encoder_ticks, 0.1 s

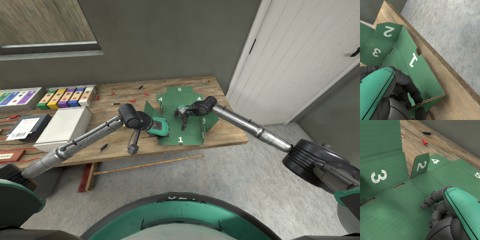R joints 44 30 -62 92 49 -51 29, 481 13 17, -16 26 -95, 87 49 -1, 53, tips 15 1 125, 15 95 125, 6 44 74, -10 40 66, -21 39 60. L joints 27 47 -48 122 48 -69 -37, 385 108 37, 29 24 -93, -10 97 22, 0, tips 17 -37 106, 20 -52 107, 6 -43 72, -10 -40 63, -21 -39 57. Torso joints 333. Base. Head 1 50. Camera 93 1 533, 62 1 -79, 2 -100 0
2547,2389,1343,3098,2610,1473,2375,53,15,1,125,15,95,125,6,44,74,-10,40,66,-21,39,60,2352,2580,1506,3431,2600,1263,1631,0,17,-37,106,20,-52,107,6,-43,72,-10,-40,63,-21,-39,57,333,0,0,2048,2058,2612

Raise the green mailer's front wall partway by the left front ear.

2529,2388,1334,3081,2596,1503,2366,38,8,9,124,15,92,125,6,44,74,-10,40,66,-21,39,60,2384,2560,1512,3395,2622,1248,1612,0,20,-54,94,23,-34,95,6,-43,69,-10,-40,60,-20,-40,55,333,0,0,2048,2059,2611
